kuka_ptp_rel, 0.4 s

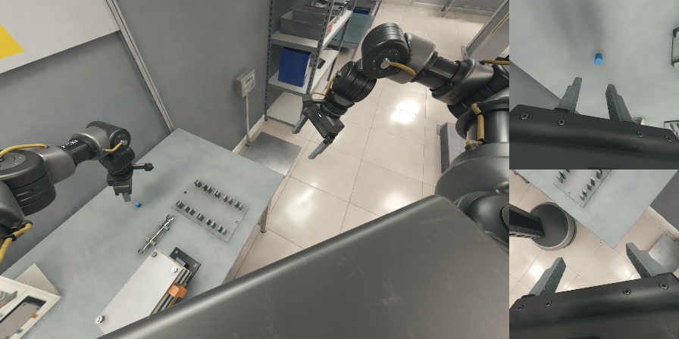R joints 84 64 -73 119 -81 12 56, 453 -322 1171, 8 37 -92, 100 0 8, 100. L joints 79 14 -111 47 -77 -8 37, 624 320 954, 1 34 -94, -100 1 0, 41. Torso joints 914. Base. Camera 118 -24 1600, 55 -21 -81, -35 -94 0

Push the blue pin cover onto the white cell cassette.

R: PTP_REL {A1 0.14, A2 -0.17, A3 0.06, A4 0.39, A5 -0.10, A6 -0.08, A7 0.56}
L: PTP_REL {A1 -1.54, A2 -0.05, A3 -0.36, A4 -1.09, A5 1.64, A6 -0.31, A7 -0.60}
